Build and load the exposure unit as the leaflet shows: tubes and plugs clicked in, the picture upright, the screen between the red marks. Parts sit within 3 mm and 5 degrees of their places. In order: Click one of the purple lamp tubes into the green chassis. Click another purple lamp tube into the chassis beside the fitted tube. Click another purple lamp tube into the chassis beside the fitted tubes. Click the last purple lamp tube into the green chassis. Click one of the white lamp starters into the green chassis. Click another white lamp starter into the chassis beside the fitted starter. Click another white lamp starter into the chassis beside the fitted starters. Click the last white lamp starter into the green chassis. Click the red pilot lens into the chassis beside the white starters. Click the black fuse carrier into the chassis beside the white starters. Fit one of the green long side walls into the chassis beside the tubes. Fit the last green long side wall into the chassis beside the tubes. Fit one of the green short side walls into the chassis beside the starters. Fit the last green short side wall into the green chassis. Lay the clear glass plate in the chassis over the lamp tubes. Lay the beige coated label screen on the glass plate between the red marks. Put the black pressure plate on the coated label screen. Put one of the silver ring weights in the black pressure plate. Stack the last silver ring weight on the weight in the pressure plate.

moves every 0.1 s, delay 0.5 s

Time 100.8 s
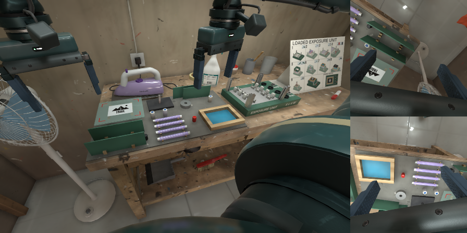C540 R526545340500600500418500442110e594503310 L440546317500600501419500441110e405510253 E465540

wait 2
R501500500500501500500
R504500501500502500500
R506501501501503500500e504501496
R509502501501504500500e506502494
R511502501501505500500e507503494
R513502502500506500500e509505494
R514503502500507500500e510505492
R516505501500507500500e511507491
R517506500500508501500e512509490
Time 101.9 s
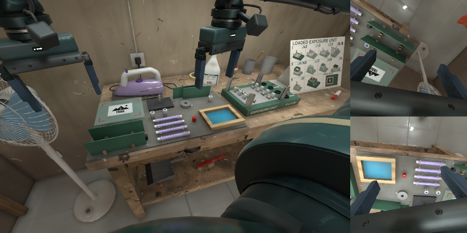C540 R528545340500600500417500444110e595504309 L440546317500600501419500441110e405510253 E465540

R517506500500509501500e512511491
R517508500500509501500e512512491
R517509499500509501500e512514492
R516511498499509501500e512515492
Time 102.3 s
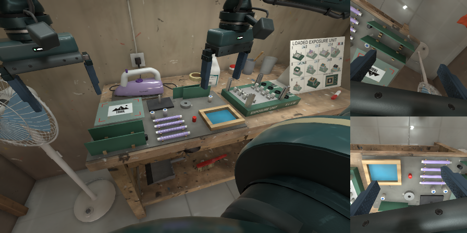C540 R534546341499600501412500453110e600506306 L440546317500600501419500441110e405510253 E465540

R514512498498509501500e511517494
R512514498498509502500e510518494
R510515497498508502500e509519495
R507515496498507502500e508520497
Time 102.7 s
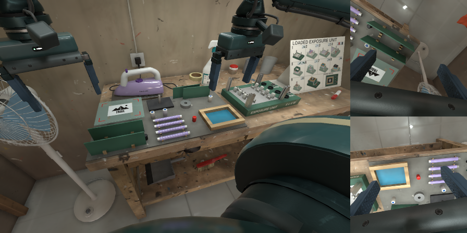C540 R541549341498600501407498464110e605512302 L440546317500600501419500441110e405510253 E465540

R504515495498506501500e506520500
R502516495498505501500e505523502
R500516496498504501500e503523504
R497515496498504501500e502519504
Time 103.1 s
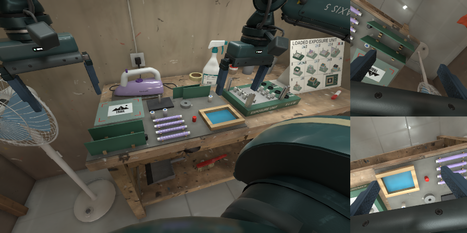C540 R546554340496600499403495475110e609517300 L440546317500600501419500441110e405510253 E465540

R495514496499503501500e500518505
R493513496499502500500e499517507
R492512496499502500500e497516509
R491511496e497514509
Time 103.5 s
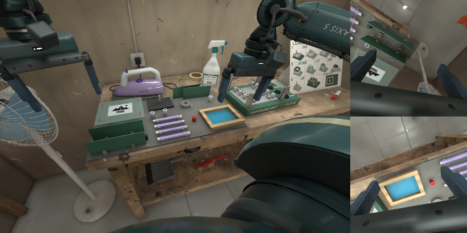C540 R549560339493600497401493485110e612526299 L440546317500600501419500441110e405510253 E465540

R491509497500501499500e496512510
R491508497e495509511
R491507498501500498500e495506510
R492505498502499498500e496505509
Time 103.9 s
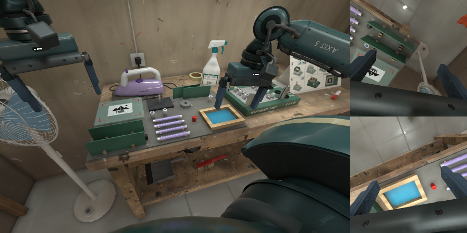C540 R546567337492599494401491490110e611535302 L440546317500600501419500441110e405510253 E465540

R493504498502499498500e495504509
R493503498501500498500e495504508 Le500501500
R494503499501500498500e496501508
R495502499502500498500e496500507
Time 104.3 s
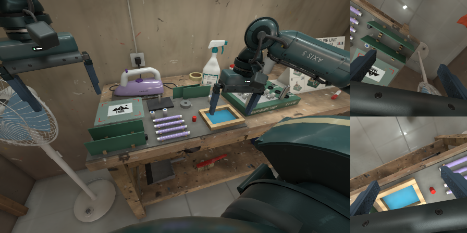C540 R543571335493600494401492491110e609539306 L440546317500600501419500441110e405510253 E465540

R496502499502500498500e497500506
R496501499502500498500e497500505
R497501500e498499504
R498501500501500499500e499499503
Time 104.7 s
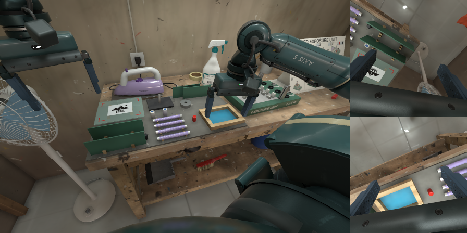C540 R540572335496600496401495490110e608540309 L440545317500600501419500441110e405510253 E465540

R499500500501500499500e499499503
Re499500502
hold
hold
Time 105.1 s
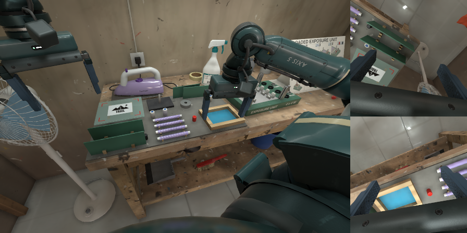C540 R538573334499600499401498490110e606540311 L440545317500600501419500441110e405510253 E465540

hold
L494503490500496500460
L486508479500491500460
L477512467500486500460
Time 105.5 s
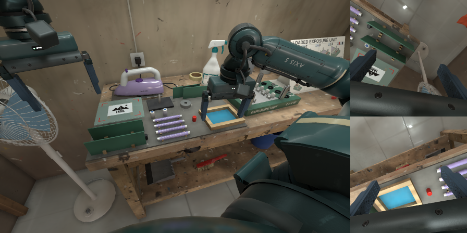C540 R537573334500600500400500490110e605540312 L440546317500600501419500441110e405510253 E465540

L473515459500483500460
L472516455500482500460
L472516454499482500460
L472516453499481500460e472508453
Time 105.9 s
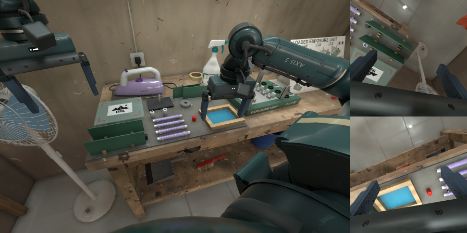C540 R537573334500600500401500490110e605540312 L438546314500600501421500438103e403510251 E465540

L473517452499481500500e476507450
L474516452500481500500
L474516452499481500500
L475516452499481500500
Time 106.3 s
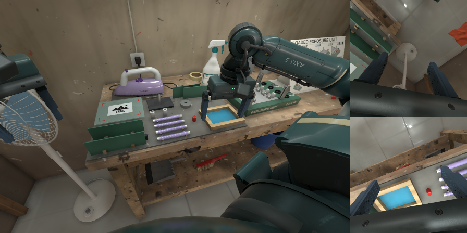C540 R537573334500600500401500490110e605540312 L427552298500600501438501421067e390513237 E465540

L476516451499481500500
L476516451500481500500
L476516451500481500500
L478516451499481499500
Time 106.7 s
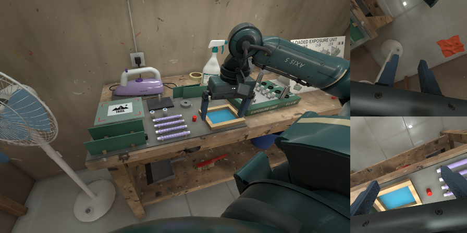C540 R537573334500600500401500490110e605540312 L415560276499600501465501406032e377519211 E465540

L479516451499481500500
L479517450499481500500
L479517449499481500500
L480516449500481500500
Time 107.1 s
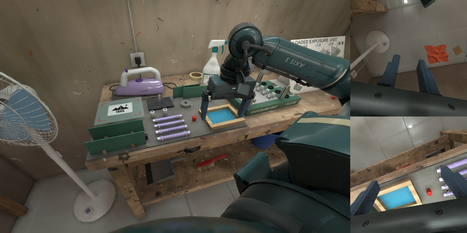C540 R537573334500600500401500490110e605540312 L405567255499600501492501400032e375527187 E465540

L481516449500481500500
L482516449499482500500e538526453
L482516450499482500500
L484515454500483500500
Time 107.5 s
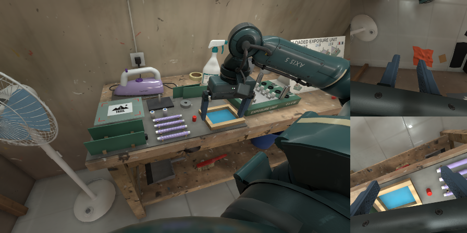C540 R537573334500600500401500490110e605540312 L397573237500600500516500401032e379534169 E465540

L487513459499485500500e538504470
L491509470499489500500e530492477
L494505481499493501500e520490485
L496502491e509495494
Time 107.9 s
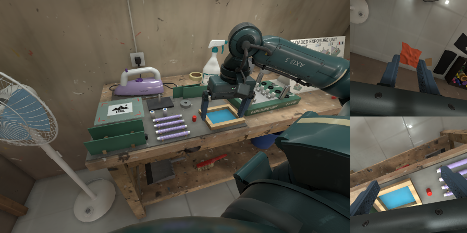C540 R537573334500600500401500490110e605540312 L388580213500600501545500411032e398547142 E465540

L498501497500499500500
L500500500
hold
hold
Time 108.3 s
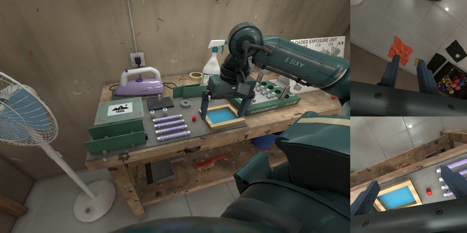C540 R537573334500600500401500490110e605540312 L384585200500600500560500420032e411547132 E465540

B500499499
B501497498
B501494496
B502491494
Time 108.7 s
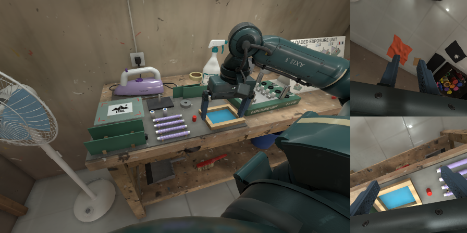C540 R537573334500600500401500490110e605540312 L384585199500600500560500420032e412547131 E465540

B502489492
B503487490
B504485489
B504482487
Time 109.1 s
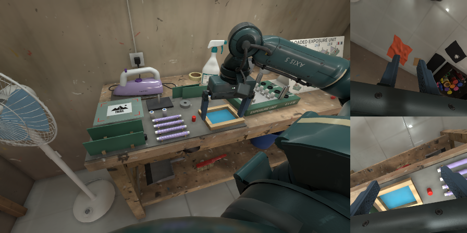C540 R537573334500600500401500490110e605540312 L384585199500600500560500420032e412547131 E465540

B504480486
B504478484
R500500500 B505476483
B506474481
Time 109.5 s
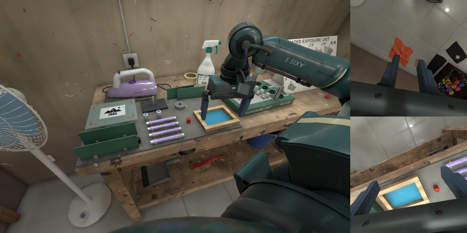C540 R537573334500600500401500490110e605540312 L384585199500600500560500420032e411547131 E465540

B506472480
B506470478
B507468477
B507467476
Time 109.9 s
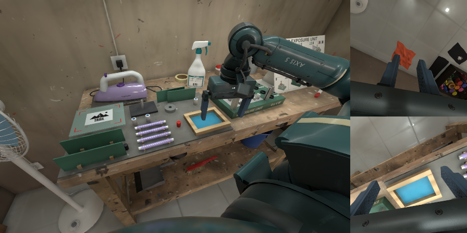C540 R537573334500600500401500490110e605540312 L384585199500600500560500420032e412547132 E465540

B507466475
B507464474
B508463473
B508461472
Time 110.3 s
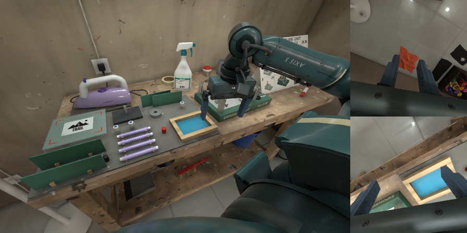C540 R537573334500600500401500490110e605540312 L384585199500600500560500420032e411547131 E465540

B508460472
B508460471
B508459471
B509458470
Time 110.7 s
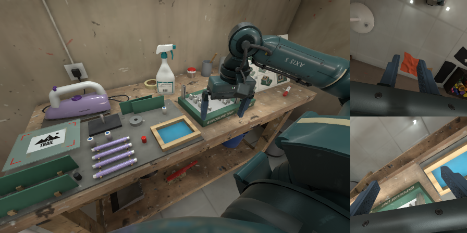C540 R537573334500600500401500490110e603540312 L384585199500600500560500420032e411547129 E465540

B509458470
B509458469
B508458469
B508457469
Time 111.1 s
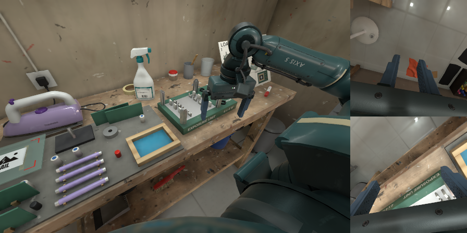C540 R537573334500600500401500490110e603540312 L384585199500600500560500420032e411547129 E465540

B508457470
B509458470
B509458470
B508459470
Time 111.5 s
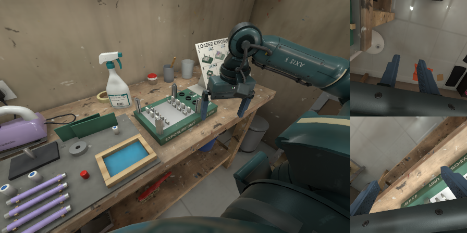C540 R537573334500600500401500490110e605540312 L384585199500600500560500420032e411547131 E465540

B508460471
B508461471
B508461472
B508462473
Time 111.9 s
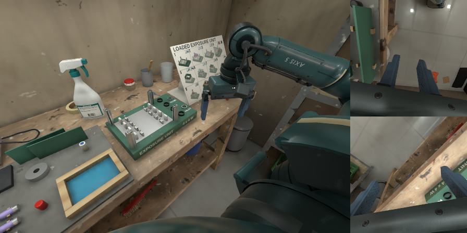C540 R537573334500600500401500490110e603540312 L384585199500600500560500420032e411547129 E465540

B507464474
B507465475
B507467476
B507468477
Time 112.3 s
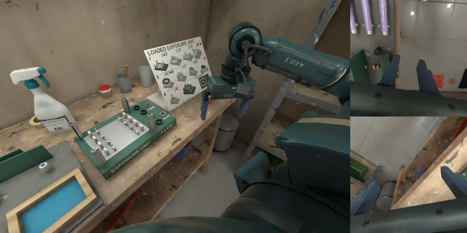C540 R537573334500600500401500490110e605540312 L384585199500600500560500420032e411547131 E465540

B506470478
B506472480
B506474481
B505476483
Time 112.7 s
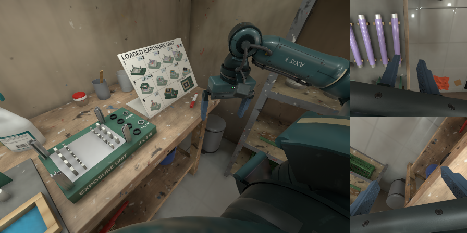C540 R537573334500600500401500490110e603540312 L384585199500600500560500420032e411547129 E465540

B505477484
B504480486
B504482487
B503484488
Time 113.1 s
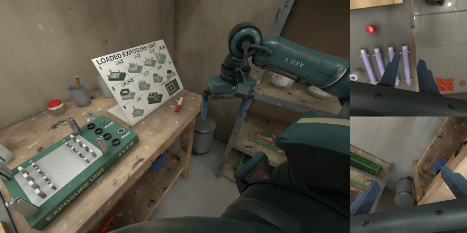C540 R537573334500600500401500490110e605540312 L384585199500600500560500420032e411547131 E465540

B503487490
B502489492
B502492494
B502494496
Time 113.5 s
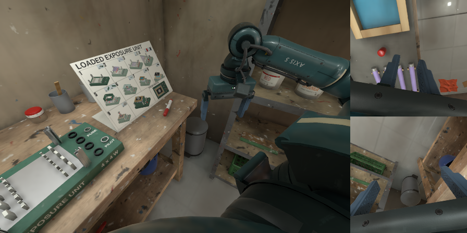C540 R537573334500600500401500490110e604540312 L384585199500600500560500420032e411547130 E465540

B501496498
hold
hold
hold
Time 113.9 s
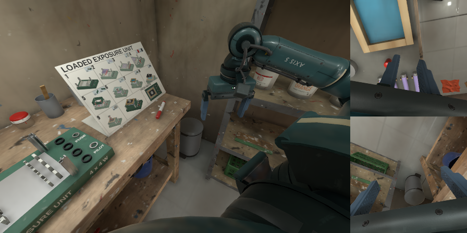C540 R537573334500600500401500490110e605540312 L384585199500600500560500420032e411547131 E465540

hold
hold
hold
E510501
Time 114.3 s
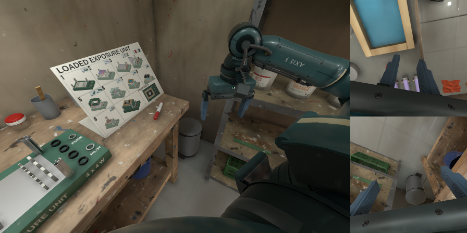C540 R537573334500600500401500490110e605540312 L384585199500600500560500420032e411547131 E465540

E532504
E564509
E598514
E627518
E647520
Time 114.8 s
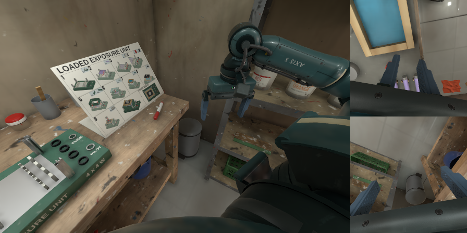C540 R537573334500600500400500490110e605540312 L384585199500600500560500420032e411547131 E465540

E655521
E652521
E637519
E611516
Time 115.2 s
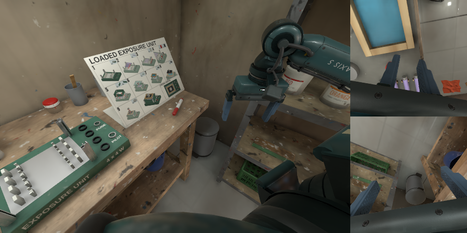C542 R558572325500600500401500511110e620539289 L380584224500600500543500409032e394546152 E476542

E577511
hold
hold
hold
